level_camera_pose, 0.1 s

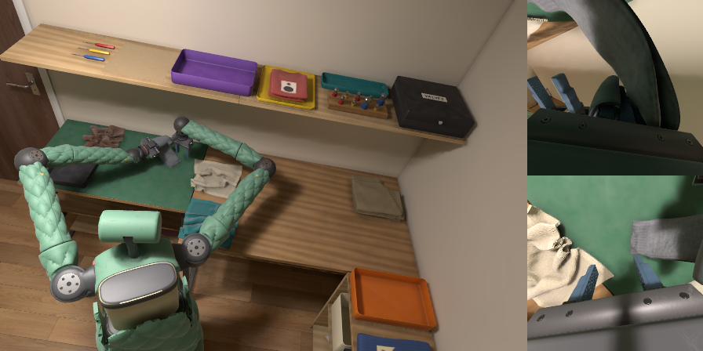R -258 1429 1436, 0 100 0, -90 0 44, 60. L -372 1402 1493, 68 0 74, -67 -42 62, 4. Base. Camera 1547, 11 73 68, 99 -15 0
R435857609500600500410500544060 L407850623568500574433458562004 B500500500

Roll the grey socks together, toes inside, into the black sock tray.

L407850623568500574434455560003
